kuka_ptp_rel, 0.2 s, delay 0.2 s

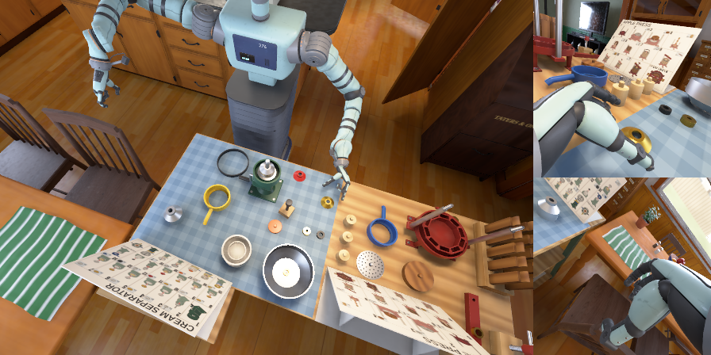R joints 98 106 -92 106 106 -57 40, 501 -443 279, 0 0 -100, 100 0 0, 38, tips 13 5 96, 12 74 97, 5 37 62. L joints -13 45 4 103 -8 -24 137, 460 489 51, 81 -34 -47, -43 -90 -10, 59, tips 13 10 104, 13 -87 104, 5 -36 63. Torso joints 226. Base. Camera 966 328 970, -45 -13 -88, -33 94 3

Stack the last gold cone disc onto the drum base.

R: PTP_REL {A1 0.01, A2 0.04, A3 0.01, A4 0.05, A5 -0.01, A6 -0.01, A7 0.02}
R: GRIP(37.7)
L: PTP_REL {A1 2.42, A2 10.29, A3 -6.09, A4 -0.09, A5 8.38, A6 -1.09, A7 -1.80}
L: GRIP(33.9)
L: SET_thumb({thumb_x 0.0, thumb_y -1.7, thumb_z -1.8})
L: SET_index({index_x 0.0, index_y 1.1, index_z -0.6})
